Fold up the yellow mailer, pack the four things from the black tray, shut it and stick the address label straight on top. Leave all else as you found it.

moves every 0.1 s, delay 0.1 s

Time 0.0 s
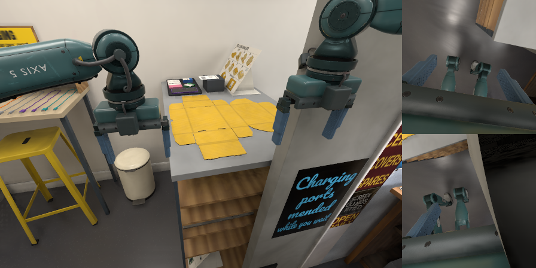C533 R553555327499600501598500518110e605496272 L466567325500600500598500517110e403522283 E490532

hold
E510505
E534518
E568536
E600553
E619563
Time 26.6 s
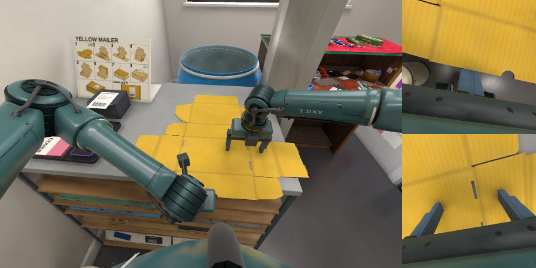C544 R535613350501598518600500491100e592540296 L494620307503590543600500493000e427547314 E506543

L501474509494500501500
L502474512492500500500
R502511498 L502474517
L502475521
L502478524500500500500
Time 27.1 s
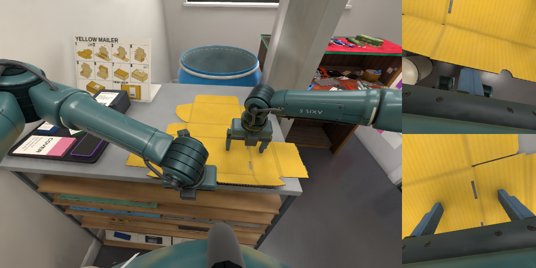C544 R535613350502598518600500491100e592540296 L494607311503594534600500493000e422538313 E506543

L503482527
L503487530
L503493532
L502500533
L502507532
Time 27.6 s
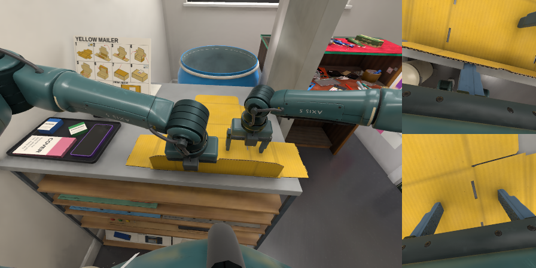C543 R535613350502598518600500490100e592540296 L496599324502594534600500493000e420534312 E506543

L502514529
L502519525
L501522521
L501523516
R502511498 L500524512
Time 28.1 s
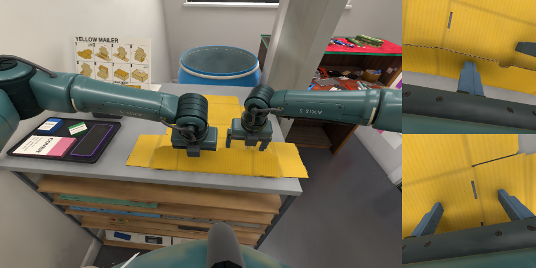C543 R535613350502598518600500490100e592540296 L496605337503594534600500493000e421538313 E506543

L500525510
L500523508
L499519506
L499507500
L499493492
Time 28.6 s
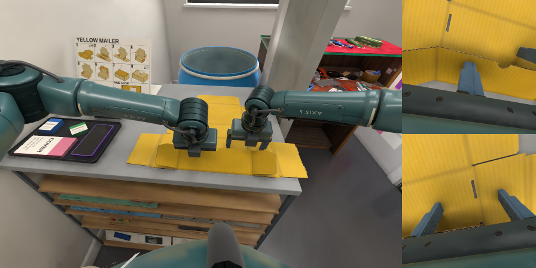C543 R535613351502598519600500491100e592540297 L497608340503593536600500493000e422539313 E506543

L498483482
L498480473
L497485468
L494492465498500500500
L489501464497500500500
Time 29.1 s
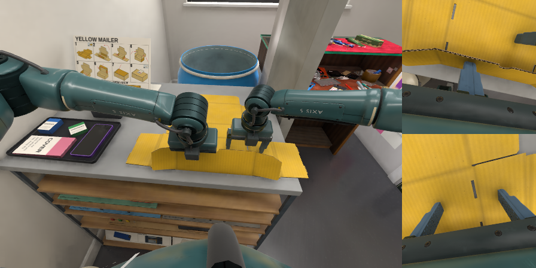C543 R535613350502598518600500491100e592540296 L496600330503594535600500493000e420535312 E506543

L485506466496500501500e489498496
L489506478
L496502492
hold
hold
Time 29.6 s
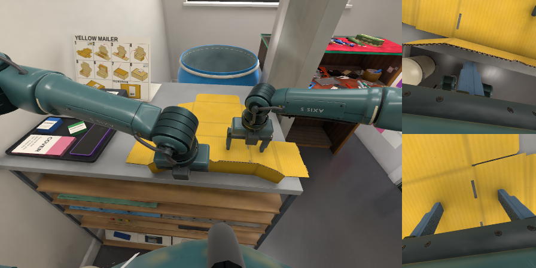C544 R535612350502598518600500491100e592540296 L490600316502595531600500493000e416533310 E506543

hold
hold
L501502501
L501502502
hold
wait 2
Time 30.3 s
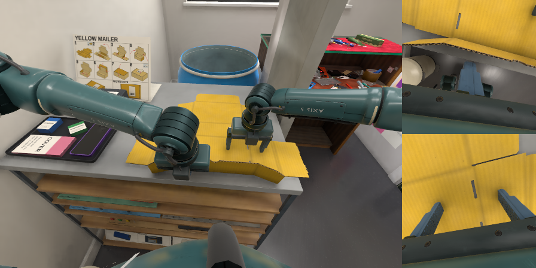C544 R535612350502598518600500491100e592540296 L491600316502595531600500493000e416533310 E506543

L480509498500501500500
L461516497501502500500
L454518500
L462514507
L472511519500501500500
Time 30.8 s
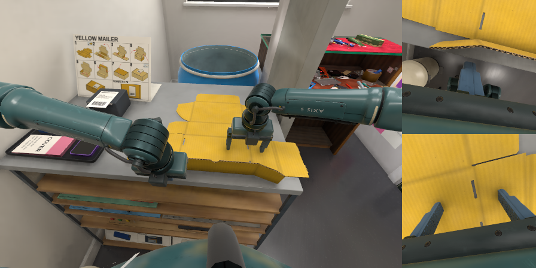C544 R535612350502598518600500491100e592540296 L475606317503595532600500491000e400537302 E506543

L482508529
L490505534
L497504534498499500500
L506503533496500500500
L514502530494500501500
